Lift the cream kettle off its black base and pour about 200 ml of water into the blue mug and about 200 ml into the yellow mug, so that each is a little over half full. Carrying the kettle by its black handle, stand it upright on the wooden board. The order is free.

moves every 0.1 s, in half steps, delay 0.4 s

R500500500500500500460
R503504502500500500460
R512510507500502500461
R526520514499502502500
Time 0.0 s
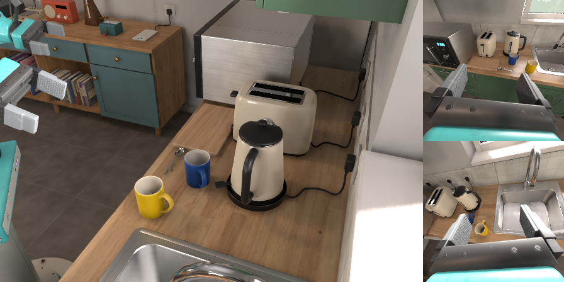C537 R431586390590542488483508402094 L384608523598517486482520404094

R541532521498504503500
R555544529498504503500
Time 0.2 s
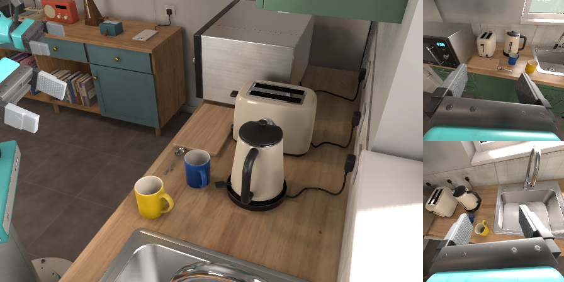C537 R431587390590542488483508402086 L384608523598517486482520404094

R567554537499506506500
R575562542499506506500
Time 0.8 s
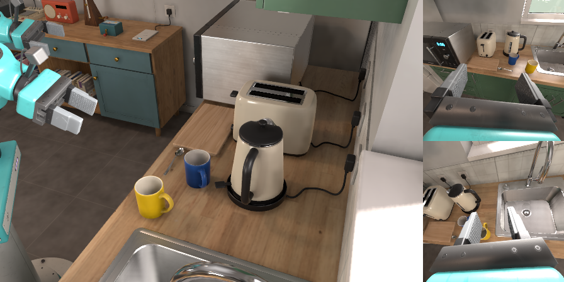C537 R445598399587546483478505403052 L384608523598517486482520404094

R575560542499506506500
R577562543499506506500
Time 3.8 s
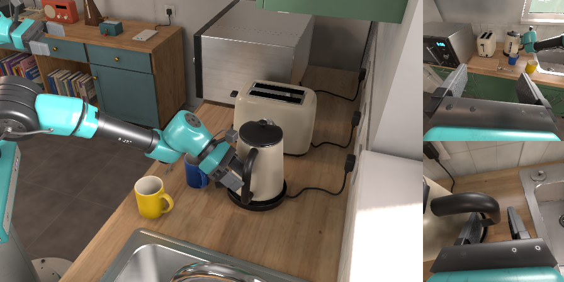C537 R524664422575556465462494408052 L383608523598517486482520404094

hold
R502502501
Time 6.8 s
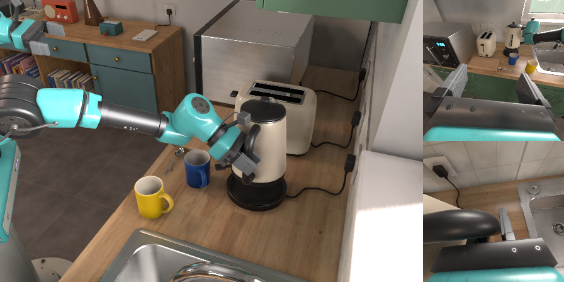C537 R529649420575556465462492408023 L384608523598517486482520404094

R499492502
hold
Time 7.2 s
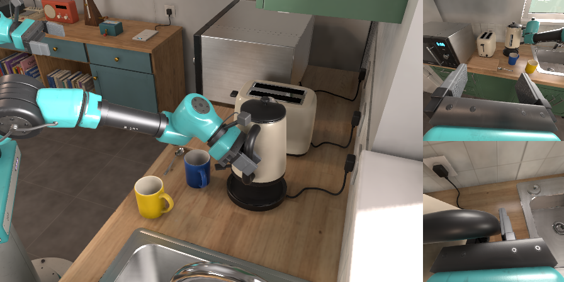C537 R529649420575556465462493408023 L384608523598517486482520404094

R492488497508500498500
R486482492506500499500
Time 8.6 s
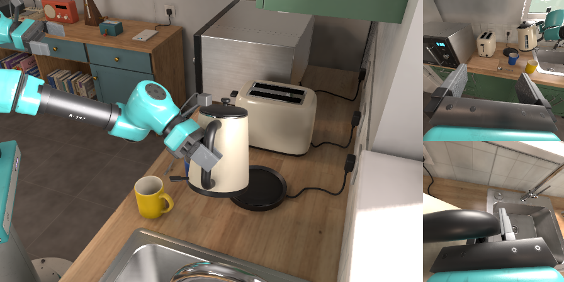C537 R503630400574550455475458413023 L384608523598517486482520404094

R416504471475492506500
R414516475473492505500
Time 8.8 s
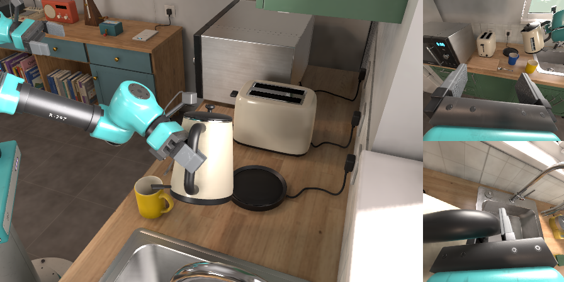C537 R494627395573547451479446418023 L384608523598517486482520404094

R418528480473492505500
R422536485473492505500
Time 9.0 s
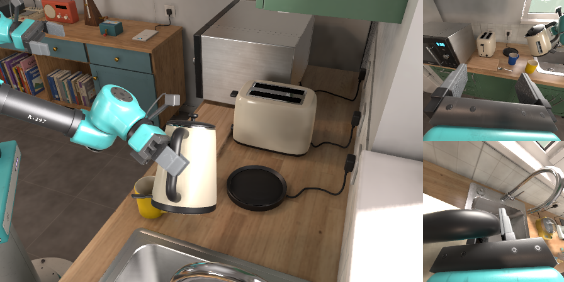C537 R485626391574543448483437425023 L384608523598517486482520404094

R438530494476494504500
R457522501481496504500
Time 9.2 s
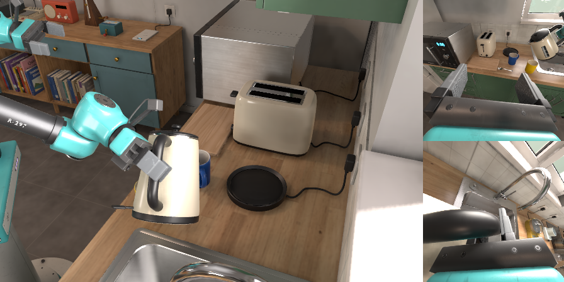C537 R474628387575536445488425435023 L384608523598517486482520404094

R478508505489498503500
R493500507494500501500
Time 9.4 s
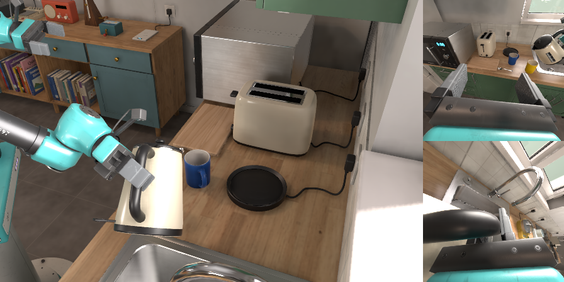C537 R467631385576532443490419442023 L384608523598517486482520404094

R499496506497500501500
hold
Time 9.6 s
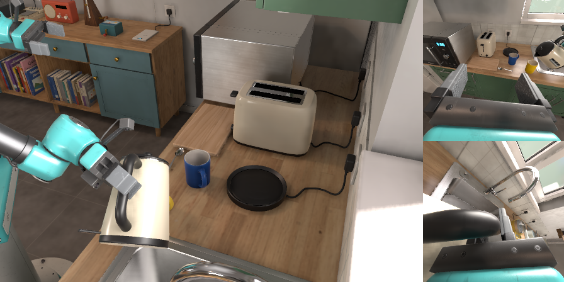C537 R460635385577526442494412452023 L384608523598517486482520404094

R500496500500500500500
R500496500497500501500
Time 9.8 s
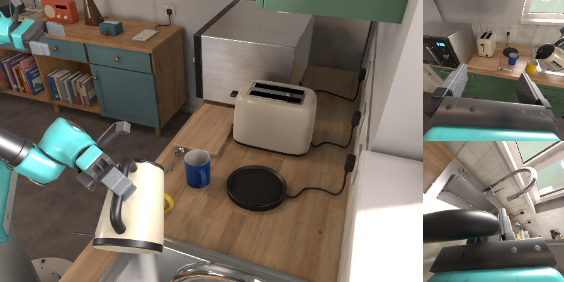C537 R459635385577525441494411454023 L384608523598517486482520404094

hold
R499496502499500502500
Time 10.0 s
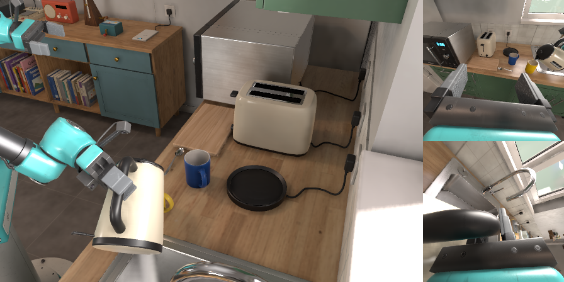C537 R459635386577524441494411456023 L384608523598517486482520404094

hold
hold
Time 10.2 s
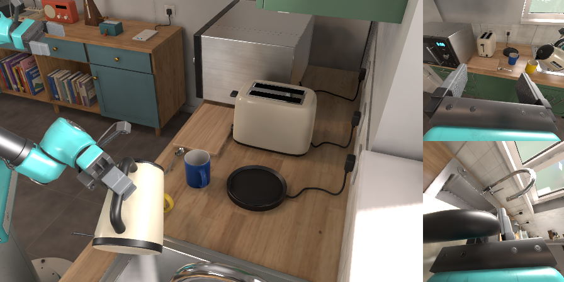C537 R459635386577524441494410456023 L384608523598517486482520404094

hold
R499496502500500500500
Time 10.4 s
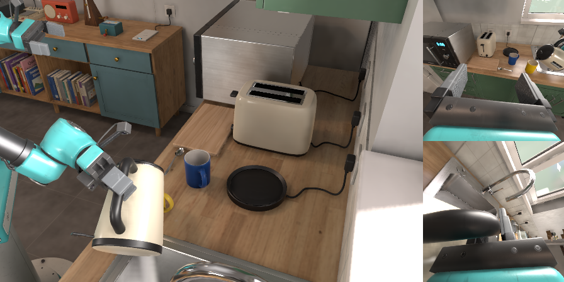C537 R459635386577524441495410457023 L384608523598517486482520404094

hold
hold
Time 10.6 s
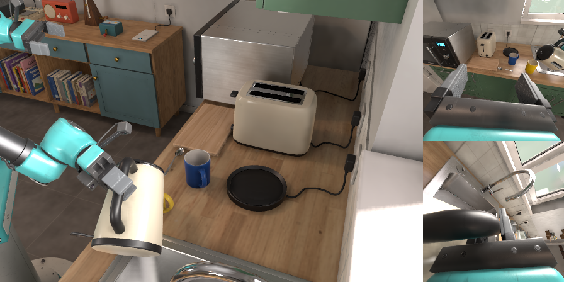C537 R459635386577524441495410458023 L384608523598517486482520404094

R498494499
hold
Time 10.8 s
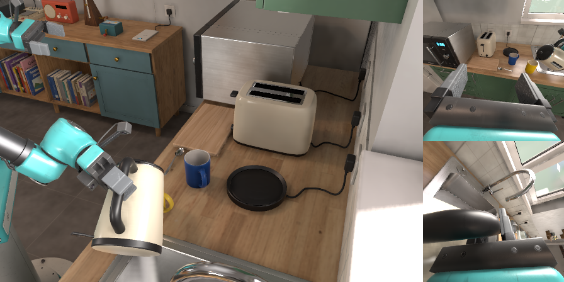C537 R459635386577524440495409458023 L384608523598517486482520404094

R500494500500500500500
R499496502
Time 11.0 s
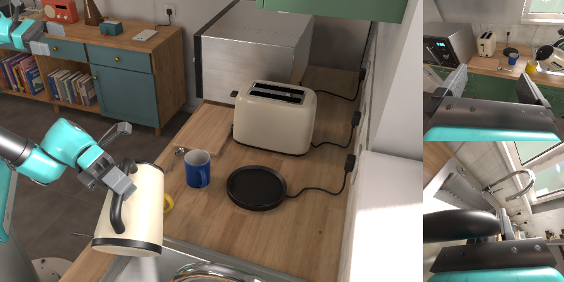C537 R459635386577523440495409458023 L384608523598517486482520404094

hold
hold
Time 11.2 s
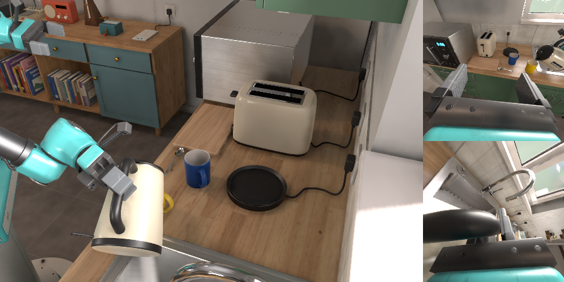C537 R459635386577524440495409458023 L384608523598517486482520404094

hold
hold
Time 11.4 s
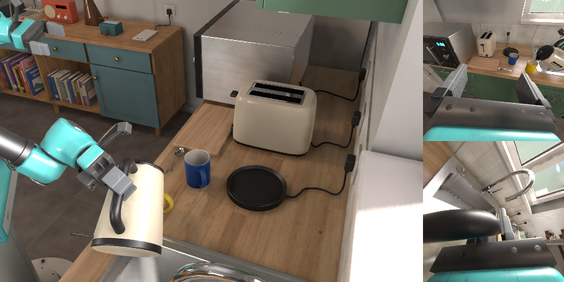C537 R459635386577523440495409458023 L384608523598517486482520404094

hold
hold
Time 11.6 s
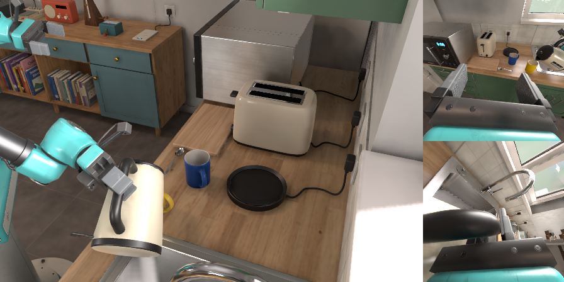C537 R459635386577523440495409458023 L384608523598517486482520404094

hold
hold
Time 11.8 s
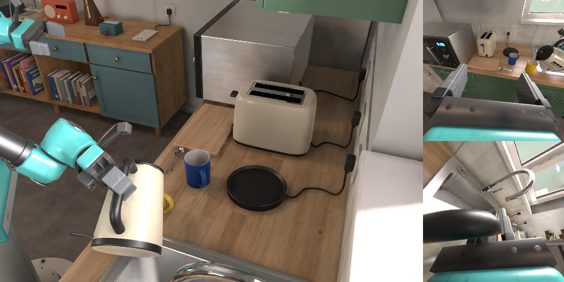C537 R459635386577523440495409458023 L384608523598517486482520404094

hold
hold
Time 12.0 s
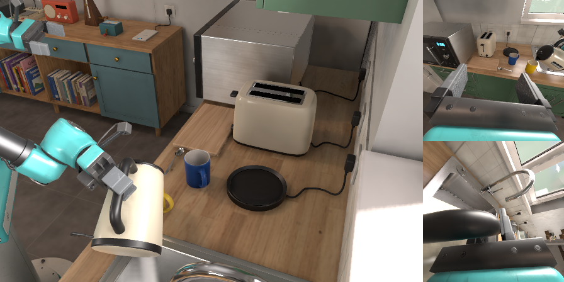C537 R459635386577523440495409458023 L384608523598517486482520404094

hold
hold
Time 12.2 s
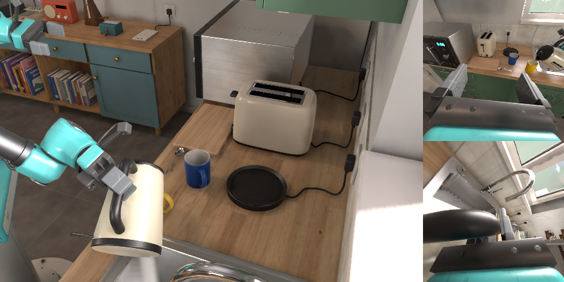C537 R459635386577523440495409458023 L384608523598517486482520404094

hold
R501496506497500501500
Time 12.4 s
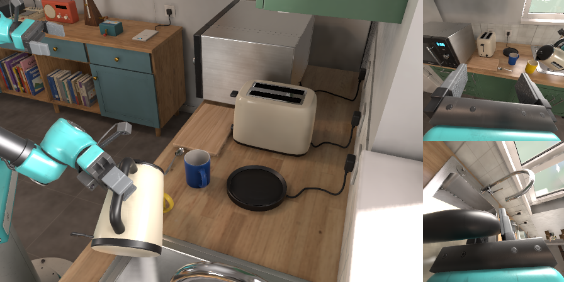C537 R459635386577523440495409458023 L384608523598517486482520404094

R501494510494500501500
R501488517489500503500
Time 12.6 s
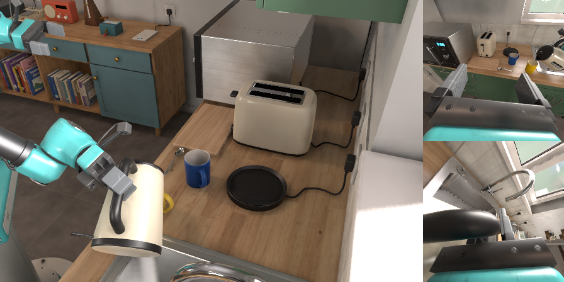C537 R459635386577523440495409458023 L384608523598517486482520404094

R502480523485500502500
R504478524486500500500
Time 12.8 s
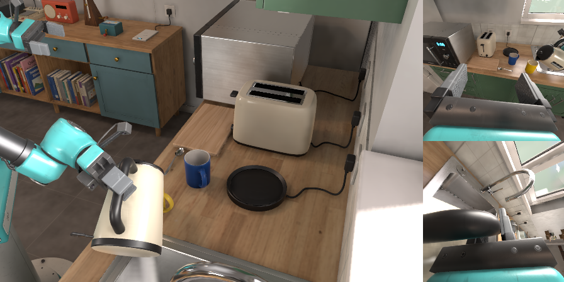C537 R459635386577523440495409459023 L384608523598517486482520404094

R502476523487500501500
R501480517490500501500
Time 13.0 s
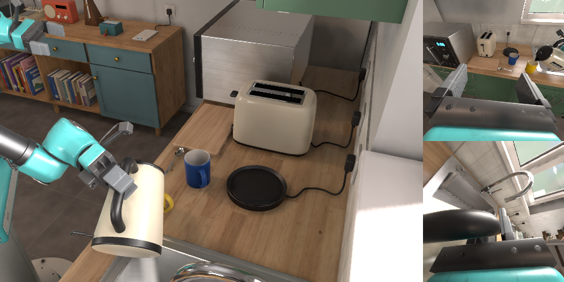C537 R459635387577522440496408462023 L384608523598517486482520404094

R500482514491500499500
R501486510493500500500
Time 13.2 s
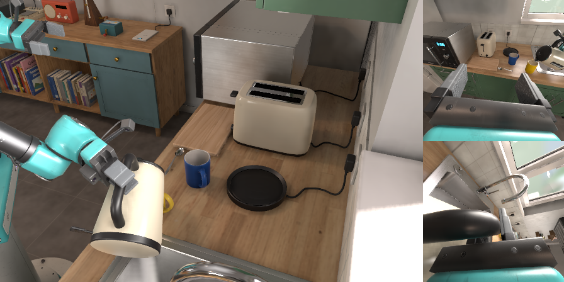C537 R460633390576518438497405468023 L384608523598517486482520404094

R503486511492500502500
R503486511490498501500
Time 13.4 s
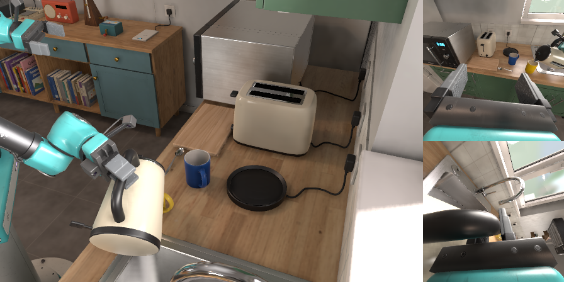C537 R460631392576515437497404473023 L384608523598517486482520404094

R501486513490498501500
R500486512492500502500
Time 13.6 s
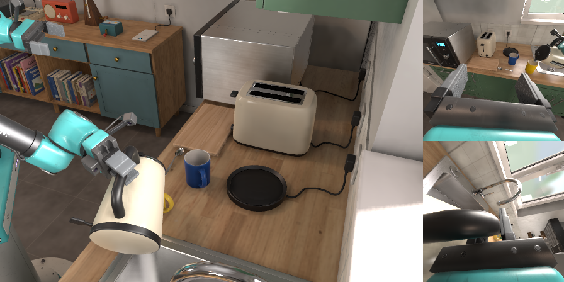C537 R460630393576514437497403476023 L384608523598517486482520404094

R501486513493500500500
R501488513491500499500
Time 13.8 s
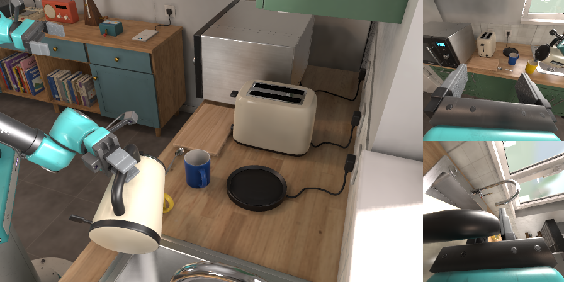C537 R460629395576512436498402480023 L384608523598517486482520404094

R501488513490500501500
R501488510492500502500
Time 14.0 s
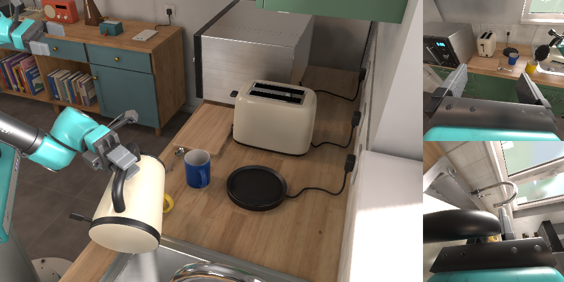C537 R460628396576511436498402482023 L384608523598517486482520404094

R501488510493500500500
hold
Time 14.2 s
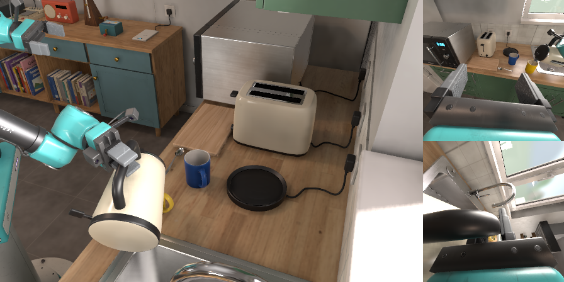C537 R461627397576508436498401485023 L384608523598517486482520404094

R499494502497500501500
hold
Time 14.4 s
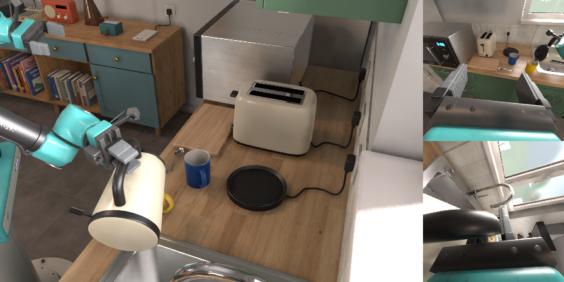C537 R461626398576507436499401488023 L384608523598517486482520404094

hold
hold
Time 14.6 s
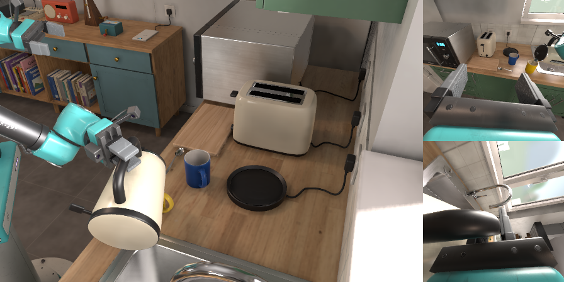C537 R461626399576506436499401489023 L384608523598517486482520404094

hold
R500496500497500501500
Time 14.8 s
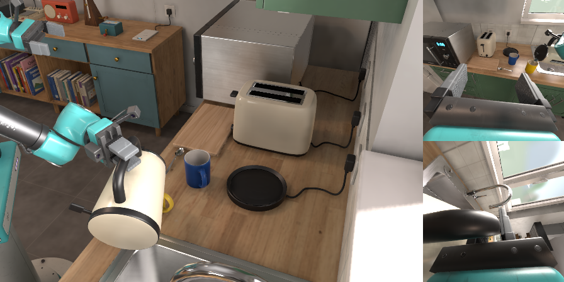C537 R461626399576506436499401489023 L384608523598517486482520404094

hold
hold
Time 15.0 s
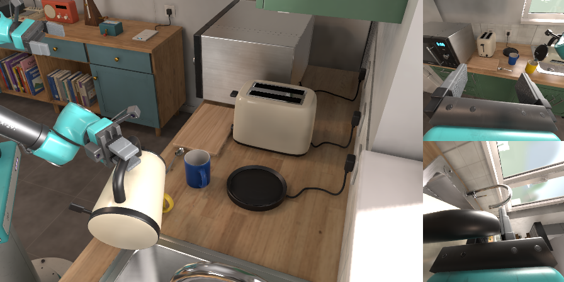C537 R461626399576506436499401489023 L384608523598517486482520404094

hold
hold
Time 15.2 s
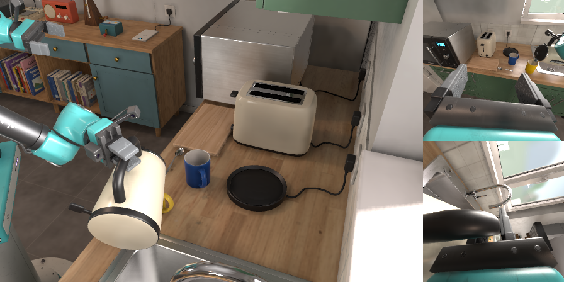C537 R461626399576506436499401489023 L384608523598517486482520404094

hold
hold
